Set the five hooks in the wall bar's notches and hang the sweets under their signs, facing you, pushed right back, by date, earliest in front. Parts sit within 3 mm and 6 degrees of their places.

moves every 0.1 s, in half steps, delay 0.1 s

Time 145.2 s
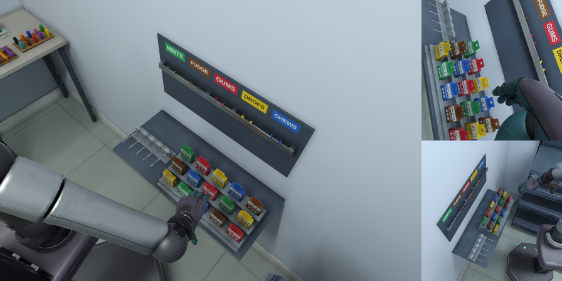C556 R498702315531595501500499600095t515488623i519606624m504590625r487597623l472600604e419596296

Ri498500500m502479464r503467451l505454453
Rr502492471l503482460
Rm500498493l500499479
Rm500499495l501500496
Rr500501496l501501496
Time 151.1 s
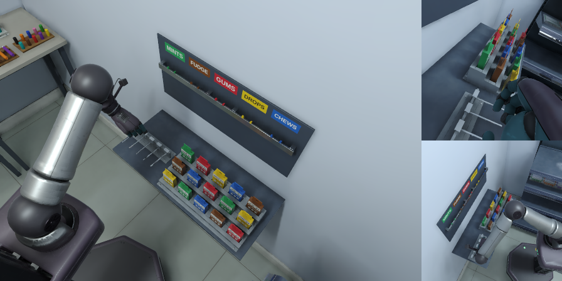C556 R435749426517596520577499436018t517522606i517569607m506543574r490540566l479539559e432634376

R463576585491500508500t500506498i501493498m500500498r500500499l500500499
R464572581491500508500t500501500i500501500m501500500r500500501l501500500
R470558564r500500501l501500500
R479542545497498506500t500498501i499504501m500500501l500500501
R490522524
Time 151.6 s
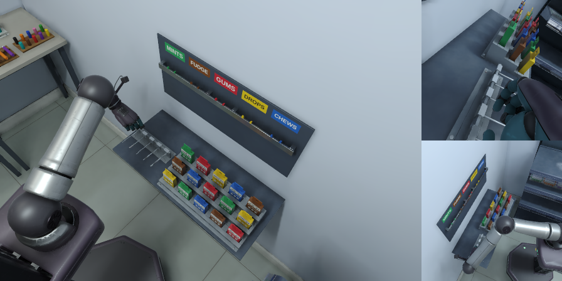C556 R428764443512598513576499435017t517524606i517570607m507543574r490540566l479539560e425656389

R496510510
R500502503
hold
hold
hold
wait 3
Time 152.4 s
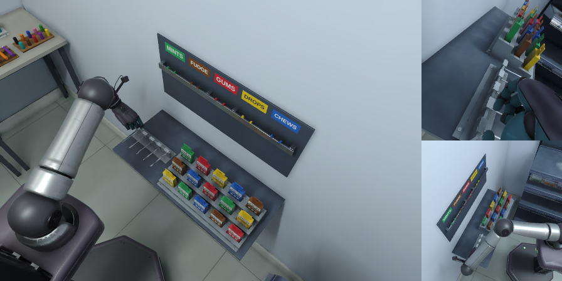C556 R427766445511598513577500436018t517524606i517570607m506543574r490540566l479539560e424660391

hold
R503510497
R506522497
R506534497
R506540497
R503536497
R501530499
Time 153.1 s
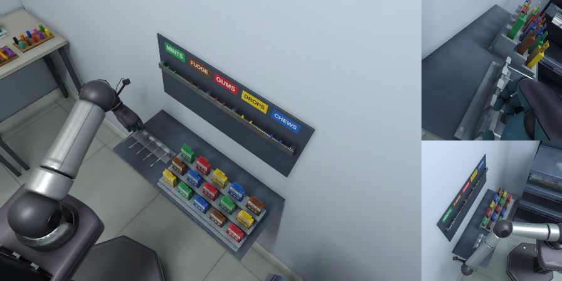C556 R427771445511599513577500436018t517524606i517570607m506543574r490540566l479539560e423664391

hold
R500508497
hold
Rt501505500i501495500
hold
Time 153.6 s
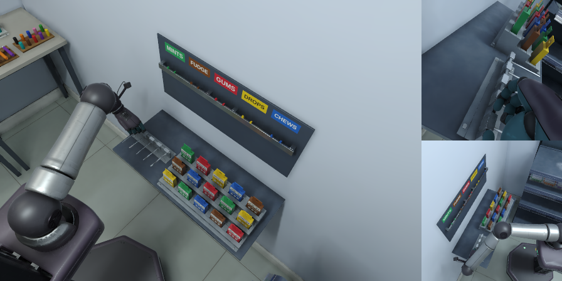C556 R428775445511598513577500436018t517524606i517570607m506543574r490540566l479539560e423667392

hold
Ri500495500
Rt500501500
Rt500499500i499500500
Ri500499499m500500499r500500499l500500499
Rt500503498i501497498m500500497r500500497l500500497
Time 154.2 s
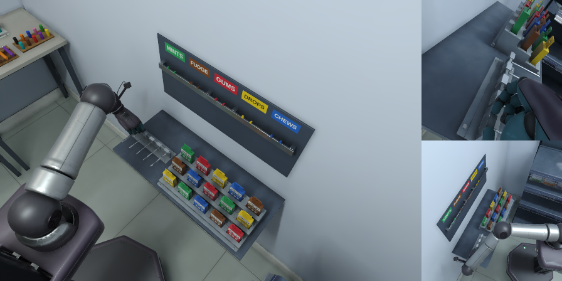C556 R428775445511598513577500436011t518528607i518564608m506543574r490540566l479539560e423667392

Rt500506498i501493498l501500497
Ri501493498m500500497r500500497
Rm500500497r500500497l501501497
Rm500500497
Rt500506497m500500497r500500497
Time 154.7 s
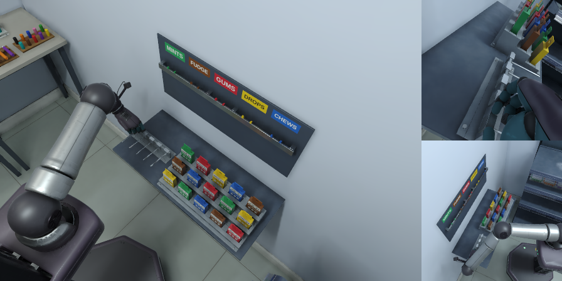C556 R428775445511598513577500436010t518528607i518564608m506543570r491540562l479539556e423667392

Rm500500497r500500497l500500498
hold
R501492499m500500497r500501497l500500498
R501480499
R501462499
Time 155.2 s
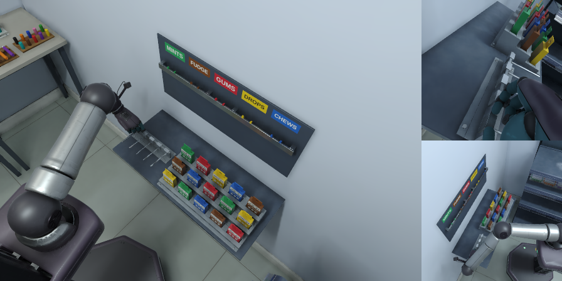C556 R428775445511598513577500436010t518528607i518564608m506543565r491540558l479540553e423667392

R500448497m500501498r499501499l500501499
R499432493504500496500
R493418487510502490500
R488398481519502485500m500501499r500501499l500501499
R482382476525500479500
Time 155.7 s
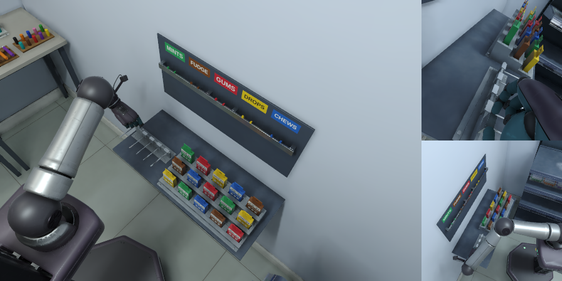C556 R427762445514598517577500436010t518528607i518564608m506544563r490541557l478541552e424658390

R485370473529500475500
R492366472529500475500
R508364473526500478500
R525366477520500483500
R541370480
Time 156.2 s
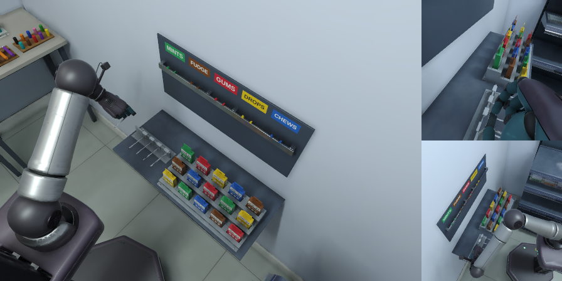C556 R426735440529589535577500436011t518528607i518564608m506545562r490542556l478542551e421635381

R557374482
R570378483
R577382485
R582386491
R588392499
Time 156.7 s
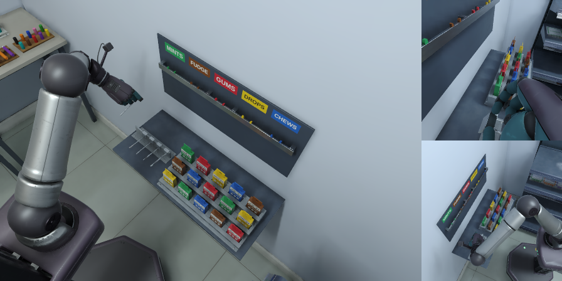C556 R439709438531587538577500436011t518528607i518564608m506545562r490542556l478542551e424619366

R593402516501500499500
R598416539
R598434559
R594456576
R582472574
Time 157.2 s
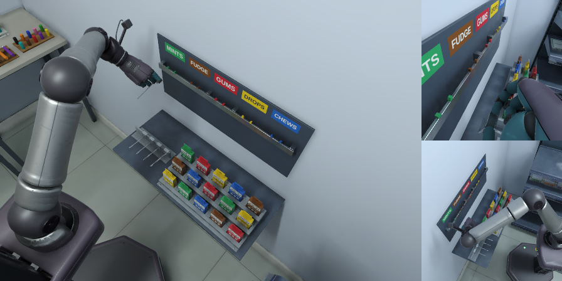C556 R458691445531587538577500436011t518529607i518564608m506545562r490542556l478542551e428614359

R561486561
R537492539
hold
hold
hold
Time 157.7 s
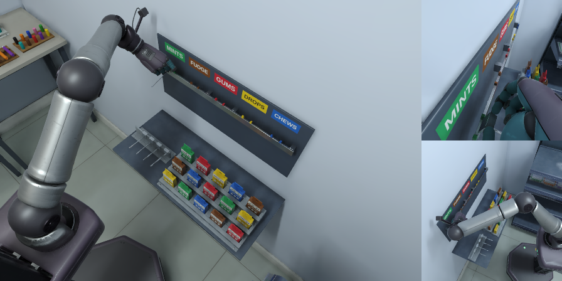C556 R468689455532587538577500436011t518529607i518564608m506545562r490542556l478542551e431622366

hold
R503506500
R506514503
R507518504
R507516504t500505498i501492496r500501500
R508510506
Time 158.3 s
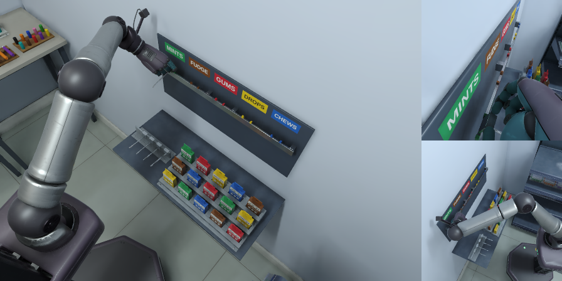C556 R469691456532587539577500436011t518529607i518564608m506545562r490542556l478542551e431623367

R510504507
R510504510
R508508509
R506514503
R503516500
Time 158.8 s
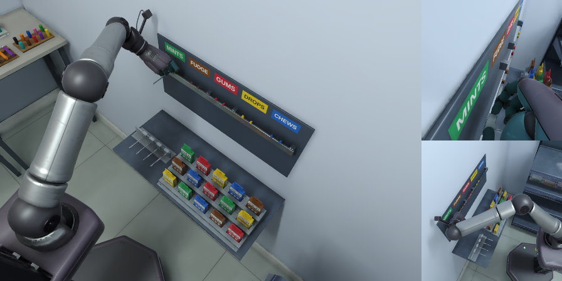C556 R471693458532587538577500436011t518528607i518564608m506545562r490543556l478542551e432626369

hold
R500506497
hold
hold
hold
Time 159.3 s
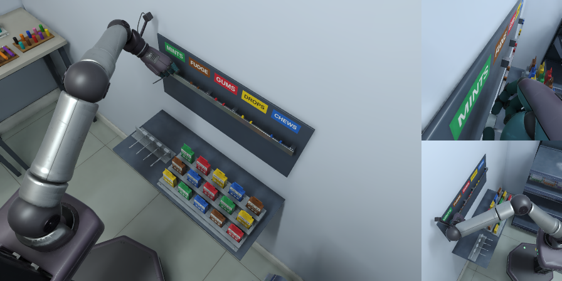C556 R471695459532587539577500436011t518528607i518564608m506545562r490543556l478542551e432627370

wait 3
R500500497
hold
hold
Rt500503498i501496498
Rt499500500i500499500
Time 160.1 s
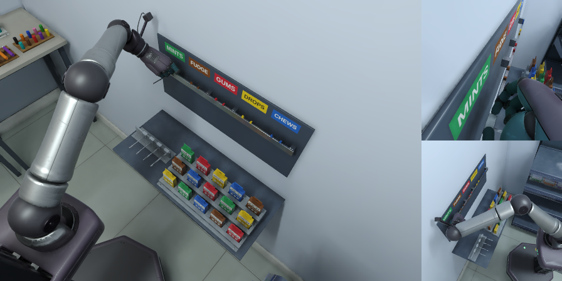C556 R471695459532587539577500436011t518528607i518564608m506545562r490543556l478542551e432627370

Rt500498500i500502500
Rt499495501i499504500
hold
Rt499497500
Rt499498500i500501500
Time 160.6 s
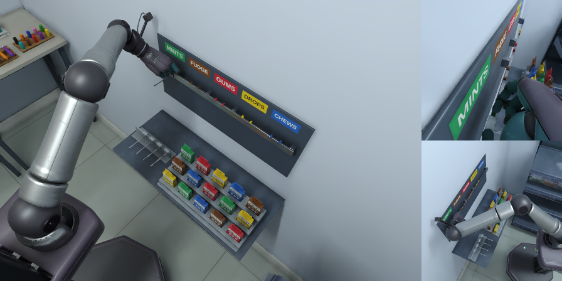C556 R471695458532587539577500436016t518525607i517567608m506545562r490543556l478542551e432627370

Rt499498500
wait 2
R497484494t499497500i499503500m500499505r500498504l500499501
R492472486m500499506r500499504l500498505
R477466467t500500499i500502500m500500506r500497504l500499504
R457472444m500500506r500499505l500499503
R437484419t500502500m500500505r500499505l501498503
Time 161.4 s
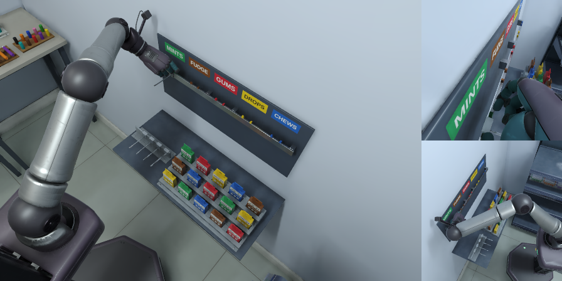C556 R469692457532587539577500436021t517521607i517570608m506544568r490541560l478540555e432624368

R420496402m500499505l501498503
R410512395t500501500
R406530396r500500502
R411560413497500503500l500501501
R419586436494500506500
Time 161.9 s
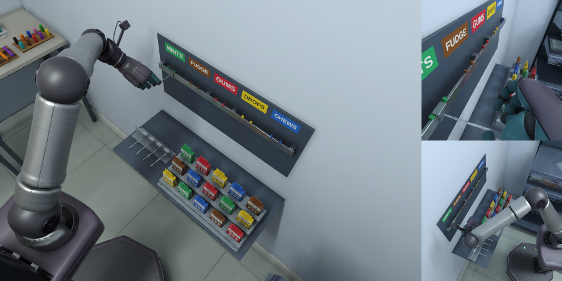C556 R453692438532586539577500436018t517524606i517570608m506543574r490540565l479538558e427611356

R430612464491500505500l500501501
R444626487491502505500
R455634502491500505500
R460638508493500507500
R469638511491500508500
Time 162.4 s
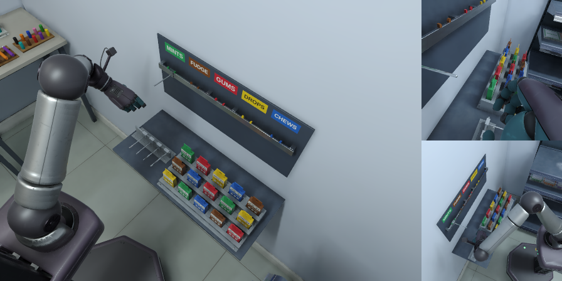C556 R439715431530589535577500436018t517524606i517570608m506543574r490540566l479539559e426617364

R476640515490500510500
R487642518486500514500
R497642520481500518500
R508638520478500521500
R515630522477500519500
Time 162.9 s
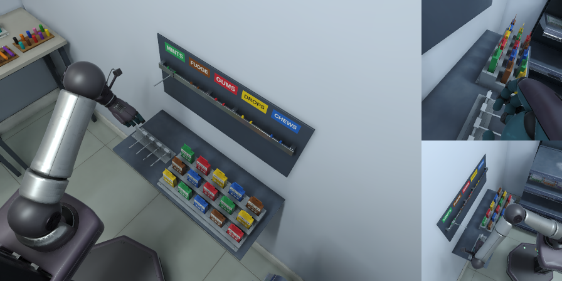C556 R434745435522594526577500436018t517524606i517570608m506543574r490540566l479539559e427637380

R517604517480500517500
R514576512487500512500
R507542504
R506518500498498504500
hold
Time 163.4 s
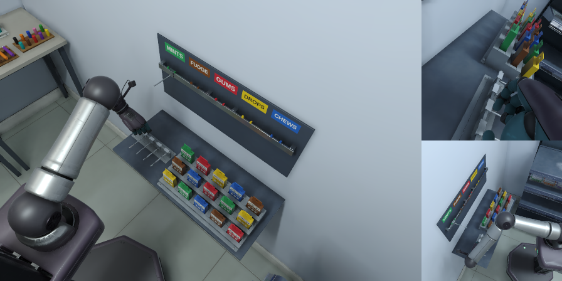C556 R436766438512598514577500436018t517524606i517570608m506543574r490540566l479539559e430655387

R501498499
R500498497500500500500
hold
R500504497
R501516499
R503530497
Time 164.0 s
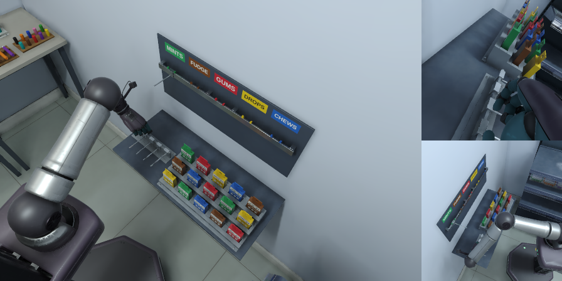C556 R436767438511598513577500436018t517524606i517570608m506543574r490540566l479539559e430656387

R503538497
R502538496
R500532497
R500524497
hold
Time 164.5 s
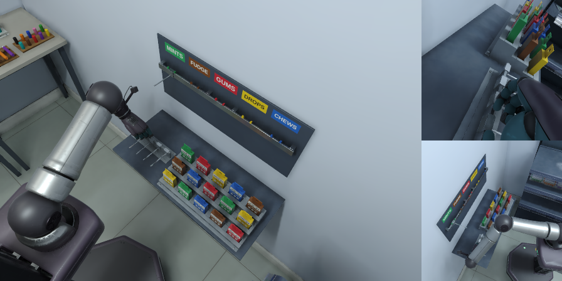C556 R436774438511598513577500436018t517524606i517570608m506543574r490540566l479539559e430661388

hold
R500500497
Rt501505500i501495500
hold
Ri500495500
Ri500495500
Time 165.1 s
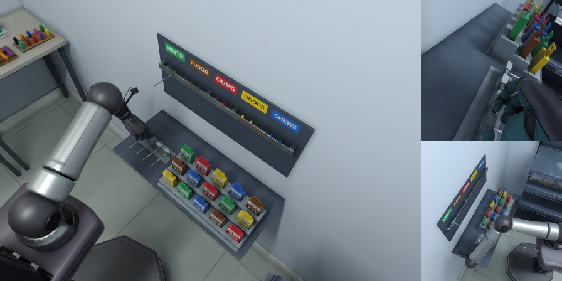C556 R436775438511598513577500436013t517527606i518567608m506543574r490540566l479539559e430662389

hold
Rt499497500i500499500
Rt500500499i501498498m500500499r500500499
Rt500502499i501497498m500500497r500500497l500500498
Rt501504499i501495498l501500497
Rt500504499m500500497r500500497
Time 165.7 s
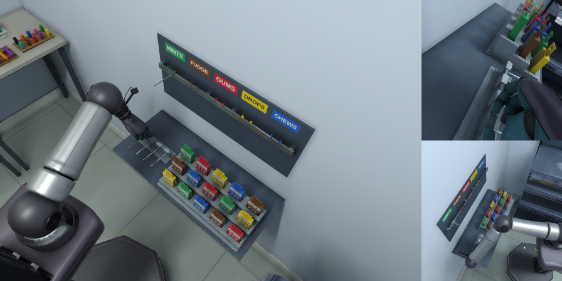C556 R436775438511598513577500436011t517528606i518564607m506543572r490540565l479539558e430662389

Rt500505498i501493498m500500497r500500497l501501498
Rt500506498m500500497r500500497l500500498
Rm500500497r500500497l500500498
Rm500500497r500500497l500500498
R501498499
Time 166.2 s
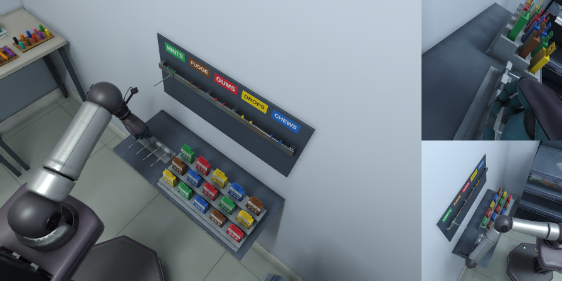C556 R436775438511598514577500436010t518528607i518564608m506543568r491540560l479539555e430662389

R501488499m500500497r500501497l500501498
R501474499
R500456497
R499440496m500501498r499501499l500501499
R496424490506500494500
